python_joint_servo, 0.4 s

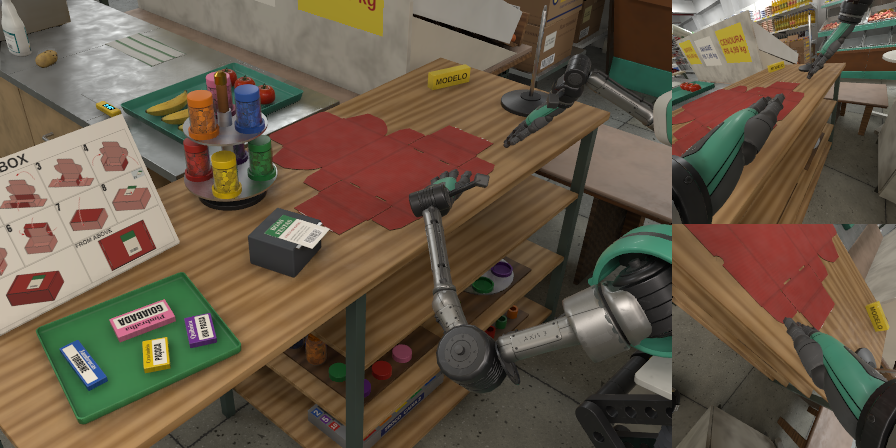R joints 70 47 -39 91 58 -100 15, 562 -297 971, -29 -13 -95, 94 15 -31, 29, tips 55 104 74, 27 142 99, 4 153 102, -18 145 97, -40 121 87. L joints 53 37 -38 99 83 -59 6, 546 33 952, -13 -53 -84, -77 59 -25, 30, tips 55 -104 74, 27 -143 97, 5 -154 102, -18 -145 97, -39 -121 88. Torso joints 217. Base. Camera -212 1088 1820, 61 -55 -58, -67 -74 -1
right.servo_j([1.214, 0.824, -0.677, 1.585, 1.011, -1.750, 0.257])
right.gripper.move(0.029)
right.move_thumb(0.055, 0.104, 0.074)
right.move_index(0.027, 0.142, 0.099)
right.move_middle(0.004, 0.153, 0.102)
right.move_ring(-0.018, 0.145, 0.097)
right.move_little(-0.040, 0.121, 0.087)
left.servo_j([0.934, 0.644, -0.663, 1.727, 1.441, -1.028, 0.102])
left.gripper.move(0.030)
left.move_thumb(0.055, -0.104, 0.074)
left.move_index(0.027, -0.143, 0.097)
left.move_middle(0.005, -0.154, 0.102)
left.move_ring(-0.018, -0.145, 0.097)
left.move_little(-0.039, -0.121, 0.088)
torso.move(0.217)
base.move(0.000, 0.000, 0.000)

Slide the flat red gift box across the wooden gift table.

right.servo_j([1.289, 0.612, -0.738, 1.291, 0.916, -1.583, 0.172])
right.gripper.move(0.030)
right.move_index(0.027, 0.143, 0.097)
right.move_ring(-0.018, 0.145, 0.098)
right.move_little(-0.039, 0.121, 0.088)
left.servo_j([1.129, 0.576, -0.790, 1.611, 1.149, -1.156, 0.352])
left.move_thumb(0.056, -0.104, 0.074)
left.move_middle(0.005, -0.153, 0.102)
left.move_ring(-0.018, -0.145, 0.098)
left.move_little(-0.040, -0.123, 0.085)
